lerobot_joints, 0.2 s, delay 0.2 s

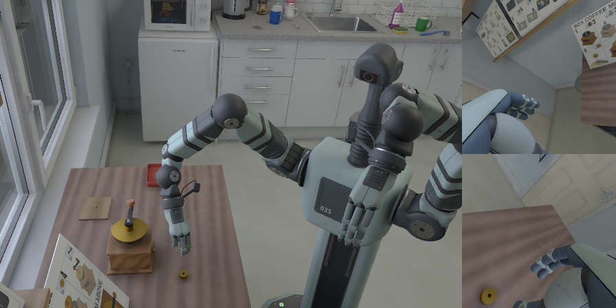R joints 141 14 -48 111 -64 -24 -71, 411 -340 137, -1 -1 -100, 57 82 -1, 41, tips 13 12 105, 20 65 105, 5 66 105, -9 34 55. L joints 170 9 51 74 75 -48 -33, 452 110 505, 0 0 -100, -100 0 0, 81, tips 13 10 103, 18 -89 104, 3 -89 105, -11 -90 102. Torso joints 647. Base. Camera 1088 230 1023, -71 -45 -54, -57 82 7
{"right_j1.pos": 140.8, "right_j2.pos": 13.8, "right_j3.pos": -48.3, "right_j4.pos": 111.4, "right_j5.pos": -63.9, "right_j6.pos": -23.5, "right_j7.pos": -70.9, "right_grip.pos": 50, "right_thumb_x.pos": 12.6, "right_thumb_y.pos": 12.2, "right_thumb_z.pos": 104.6, "right_index_x.pos": 19.7, "right_index_y.pos": 64.7, "right_index_z.pos": 105.3, "right_middle_x.pos": 5.3, "right_middle_y.pos": 66.1, "right_middle_z.pos": 105.0, "right_ring_x.pos": -8.6, "right_ring_y.pos": 33.5, "right_ring_z.pos": 55.2, "left_j1.pos": 169.6, "left_j2.pos": 9.2, "left_j3.pos": 51.5, "left_j4.pos": 74.3, "left_j5.pos": 74.5, "left_j6.pos": -48.1, "left_j7.pos": -33.1, "left_grip.pos": 100, "left_thumb_x.pos": 12.6, "left_thumb_y.pos": 10.3, "left_thumb_z.pos": 103.3, "left_index_x.pos": 17.7, "left_index_y.pos": -89.0, "left_index_z.pos": 104.3, "left_middle_x.pos": 3.4, "left_middle_y.pos": -89.5, "left_middle_z.pos": 105.3, "left_ring_x.pos": -10.6, "left_ring_y.pos": -90.1, "left_ring_z.pos": 102.1, "t1.pos": 646.6, "forward.pos": 0.0, "left.pos": 0.0, "turn_left.pos": 0.0}

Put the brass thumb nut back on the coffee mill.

{"right_j1.pos": 130.2, "right_j2.pos": 17.8, "right_j3.pos": -42.9, "right_j4.pos": 110.5, "right_j5.pos": -61.3, "right_j6.pos": -14.8, "right_j7.pos": -77.3, "right_grip.pos": 50, "right_thumb_x.pos": 12.4, "right_thumb_y.pos": 12.7, "right_thumb_z.pos": 104.6, "right_index_x.pos": 19.7, "right_index_y.pos": 65.1, "right_index_z.pos": 105.3, "right_middle_x.pos": 5.4, "right_middle_y.pos": 65.5, "right_middle_z.pos": 105.0, "right_ring_x.pos": -8.5, "right_ring_y.pos": 33.5, "right_ring_z.pos": 55.1, "left_j1.pos": 169.8, "left_j2.pos": 9.4, "left_j3.pos": 51.5, "left_j4.pos": 74.5, "left_j5.pos": 74.6, "left_j6.pos": -48.1, "left_j7.pos": -33.0, "left_grip.pos": 100, "left_thumb_x.pos": 12.6, "left_thumb_y.pos": 10.3, "left_thumb_z.pos": 103.3, "left_index_x.pos": 17.7, "left_index_y.pos": -89.0, "left_index_z.pos": 104.3, "left_middle_x.pos": 3.4, "left_middle_y.pos": -89.5, "left_middle_z.pos": 105.3, "left_ring_x.pos": -10.6, "left_ring_y.pos": -90.1, "left_ring_z.pos": 102.1, "t1.pos": 646.6, "forward.pos": 0.0, "left.pos": 0.0, "turn_left.pos": 0.0}
